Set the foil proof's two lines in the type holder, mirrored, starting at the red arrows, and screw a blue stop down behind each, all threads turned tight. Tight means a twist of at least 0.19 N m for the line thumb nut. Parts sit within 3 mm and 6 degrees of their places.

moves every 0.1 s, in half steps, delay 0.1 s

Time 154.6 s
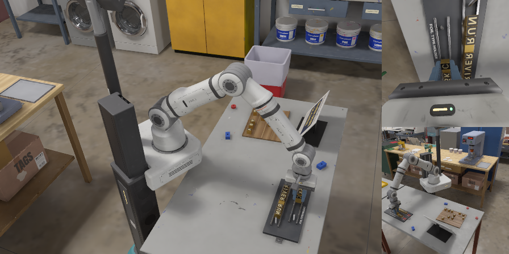C537 R587801508500600500409500542021e530676541

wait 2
R499502502
R499506502
R499514502
R500518500
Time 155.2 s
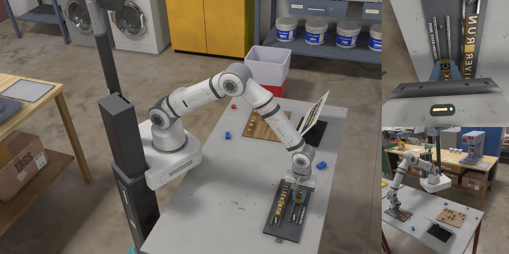C537 R587802508500600500409500542021e530676541

R502518501
R501512503
R501506504
R501502503
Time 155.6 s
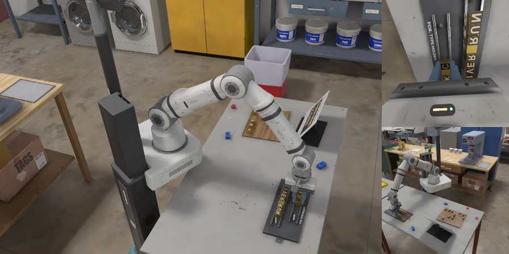C537 R587805508500600500409500542021e532678540

hold
hold
hold
R500502500500502500510
R500502500500502500506
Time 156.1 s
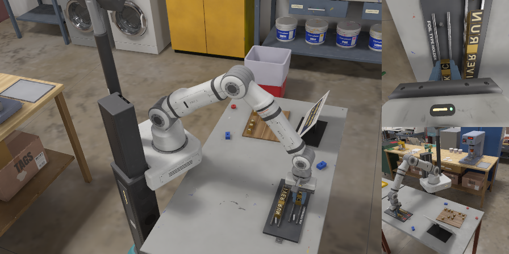C537 R587805509500600500409500542021e532678540

R499502502500500500500
hold
R500494500
R500486500
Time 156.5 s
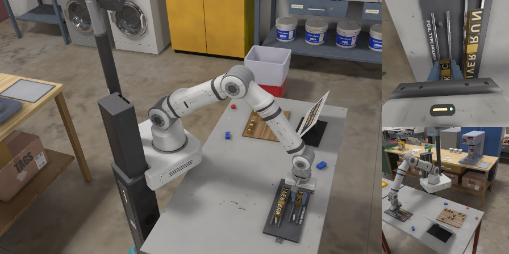C537 R587806509500600500409500542027e532678540

R499470504
R497448514
R497438539500498500500
R498442575500496500500
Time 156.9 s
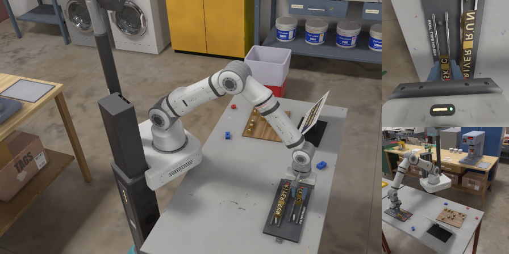C537 R587798511500600500409500542027e530674542

R498458607500494500500
R495478627500492500500
R495492635500490500500
R496498638502492501500
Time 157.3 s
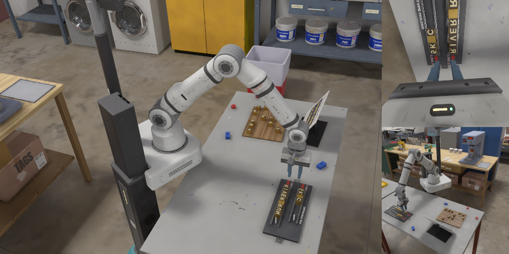C537 R586791533500600499407501538027e526665554

R496500638502492501500
R494500637502492501500
R494500637500492500500
R496500638500492500500
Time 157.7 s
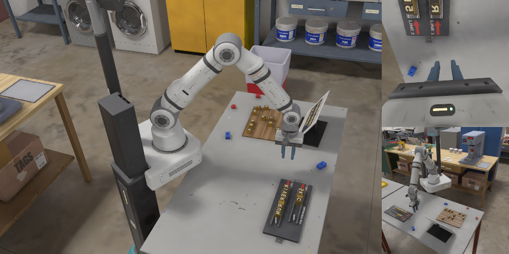C537 R586791561500600500405500532027e526661569

R496500638502492501500
R496500638502492501500
R494500637502492501500
R494500637502492501500
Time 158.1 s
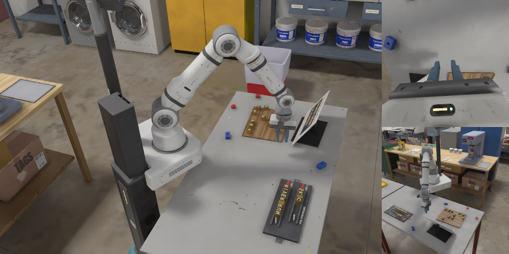C537 R585791590500600499404500527027e526659584

R496500638502492501500
R496500638500492500500
R496500638501490498500
R494500637503492499500
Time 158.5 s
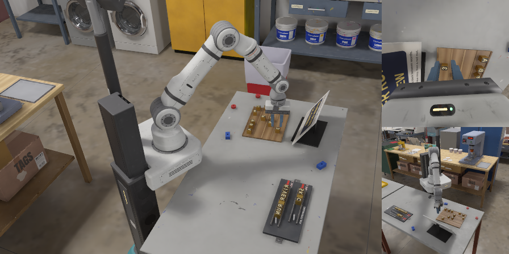C537 R585791619500600499402500521027e526661600

R494500637502492501500
R496498638502492501500
R497500636502492501500
R496502632502492501500
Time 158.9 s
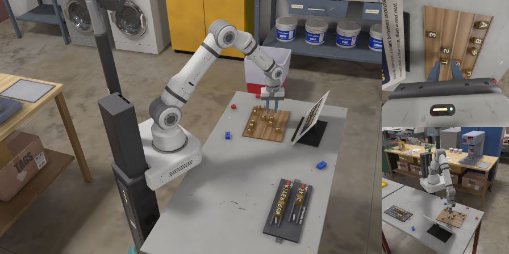C537 R584791647500600499401500515027e525666614

R496508619500492500500
R495514602501494498500
R495522577503496499500
R498530550
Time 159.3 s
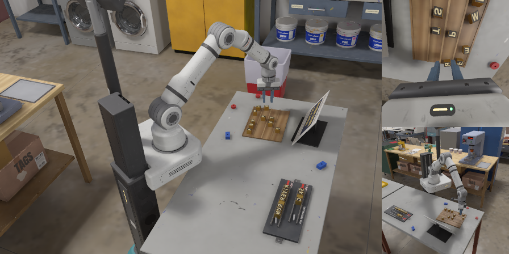C537 R583793670500600499401500510027e524674628

R500534525502498501500
R501530511
R501520503
R500512500
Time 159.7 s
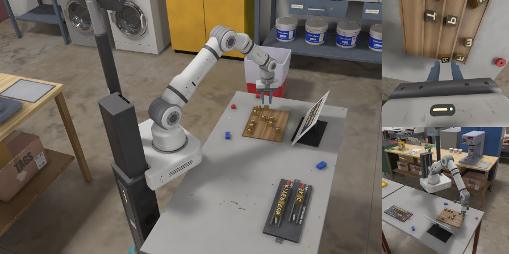C537 R583799676500600500400500509027e526680632

hold
hold
hold
hold
R500504500
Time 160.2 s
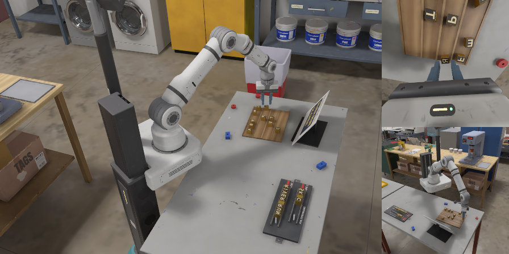C537 R583800676500600500400500509027e526681633

R500508500
R501516498
R499522497
R498524499
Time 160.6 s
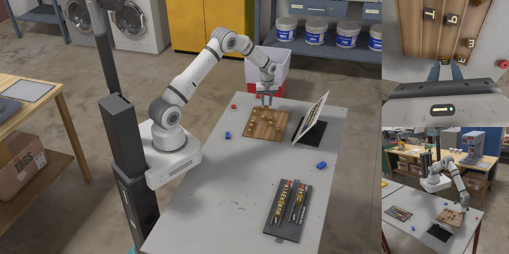C537 R583803675500600500400500509027e527682633

R500518500
R502510501
R500506500
hold
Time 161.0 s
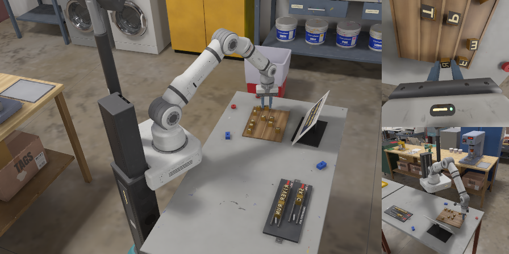C537 R583806675500600500400500509027e528684634

hold
R500498500500500500484
hold
hold
hold
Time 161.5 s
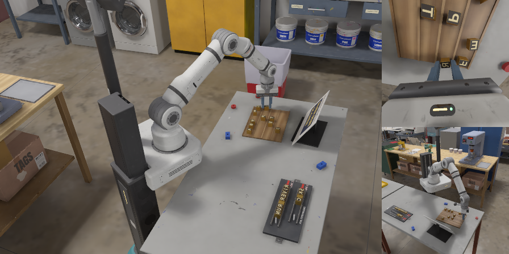C537 R583806676500600500400500509023e528684634

hold
R499500497
hold
hold
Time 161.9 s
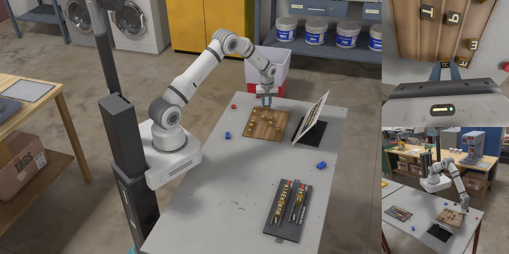C537 R583806675500600500400500509021e528684634

R500500500
hold
R500492500
R500482500
R499456496500502500500
R500436487500508500500
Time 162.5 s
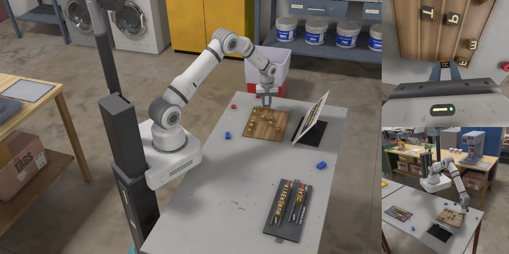C537 R583805675500600500400500509021e528683634

R501424460500524500500
R500432430500540500500
R501450401500556500500
R502472380499568502500
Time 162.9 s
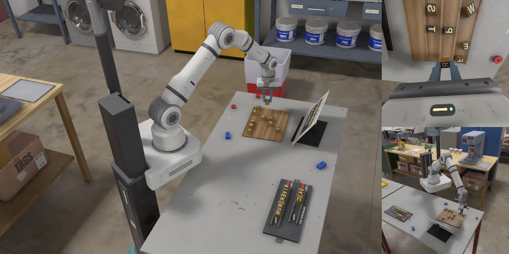C537 R583791668500600500403500525021e524672627

R503488370499576502500
R505496367500578500500
R503498366498576499500
R502500368498576499500
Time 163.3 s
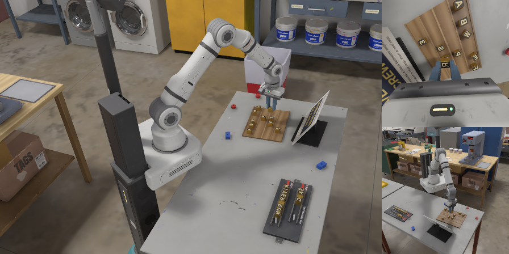C537 R584788642500600501428500570021e523664613

R502500368500576500500
R502500368499578502500
R503498366499578502500
R502500368500576500500
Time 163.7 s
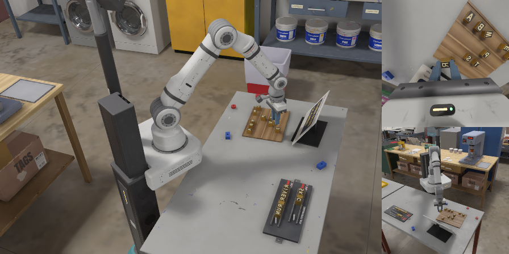C537 R584788615500600501475500597021e523659599

R502500368500576500500
R505498367498576499500
R503498366497578501500
R502500368498578499500
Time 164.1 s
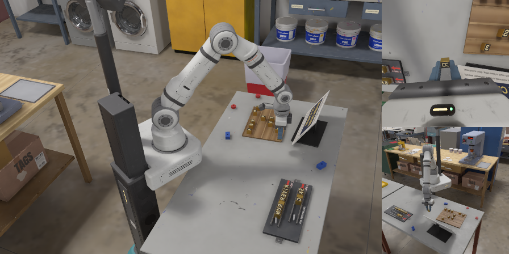C537 R584788587500600501530499595021e524657584

R502500368500576500500
R504500368500576500500
R505500367500576500500
R505498367498576499500
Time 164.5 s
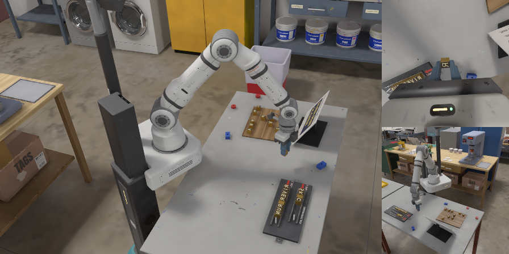C537 R584788560500600501576500565021e524658570

R502498368498578499500
R502500368498578499500
R503502370500576500500
R504504375500572500500
